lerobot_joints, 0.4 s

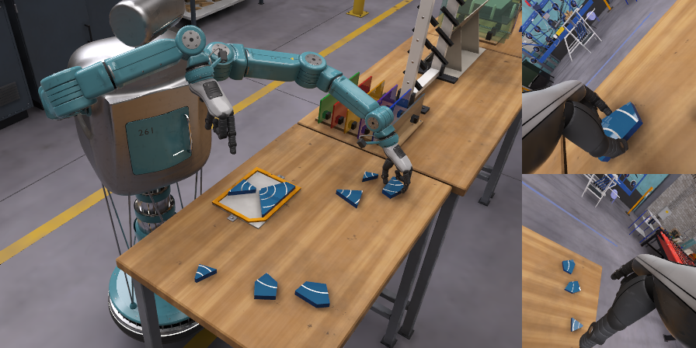R joints 127 10 -82 88 -97 96 -102, 485 16 372, 0 0 -100, 100 0 0, 72, tips 15 -12 123, 15 106 124, 6 44 75. L joints 74 71 -82 59 89 -36 2, 544 614 21, 0 0 -100, -97 -24 0, 30, tips 15 -16 125, 15 -78 126, 6 -43 74. Torso joints 301. Base. Camera 1354 -453 1028, -66 44 -61, 54 84 3
{"right_j1.pos": 127.2, "right_j2.pos": 9.7, "right_j3.pos": -82.0, "right_j4.pos": 88.1, "right_j5.pos": -97.4, "right_j6.pos": 96.5, "right_j7.pos": -102.4, "right_grip.pos": 75, "right_thumb_x.pos": 15.1, "right_thumb_y.pos": -12.3, "right_thumb_z.pos": 123.0, "right_index_x.pos": 15.5, "right_index_y.pos": 105.5, "right_index_z.pos": 123.8, "right_middle_x.pos": 6.1, "right_middle_y.pos": 43.9, "right_middle_z.pos": 74.6, "left_j1.pos": 74.1, "left_j2.pos": 70.9, "left_j3.pos": -82.3, "left_j4.pos": 58.9, "left_j5.pos": 89.3, "left_j6.pos": -36.5, "left_j7.pos": 2.5, "left_grip.pos": 32, "left_thumb_x.pos": 14.9, "left_thumb_y.pos": -15.7, "left_thumb_z.pos": 124.5, "left_index_x.pos": 15.3, "left_index_y.pos": -78.5, "left_index_z.pos": 125.6, "left_middle_x.pos": 6.3, "left_middle_y.pos": -43.4, "left_middle_z.pos": 74.2, "t1.pos": 301.2, "forward.pos": 0.0, "left.pos": 0.0, "turn_left.pos": 0.0}

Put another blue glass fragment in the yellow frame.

{"right_j1.pos": 127.2, "right_j2.pos": 9.7, "right_j3.pos": -82.0, "right_j4.pos": 88.1, "right_j5.pos": -97.4, "right_j6.pos": 96.5, "right_j7.pos": -102.4, "right_grip.pos": 75, "right_thumb_x.pos": 15.0, "right_thumb_y.pos": -12.0, "right_thumb_z.pos": 123.1, "right_index_x.pos": 15.7, "right_index_y.pos": 105.6, "right_index_z.pos": 124.2, "right_middle_x.pos": 6.2, "right_middle_y.pos": 44.0, "right_middle_z.pos": 73.8, "left_j1.pos": 74.1, "left_j2.pos": 70.9, "left_j3.pos": -82.3, "left_j4.pos": 59.0, "left_j5.pos": 89.3, "left_j6.pos": -36.5, "left_j7.pos": 2.5, "left_grip.pos": 14, "left_thumb_x.pos": 16.3, "left_thumb_y.pos": -30.7, "left_thumb_z.pos": 122.3, "left_index_x.pos": 16.6, "left_index_y.pos": -64.4, "left_index_z.pos": 123.3, "left_middle_x.pos": 6.3, "left_middle_y.pos": -43.5, "left_middle_z.pos": 68.4, "t1.pos": 301.2, "forward.pos": 0.0, "left.pos": 0.0, "turn_left.pos": 0.0}
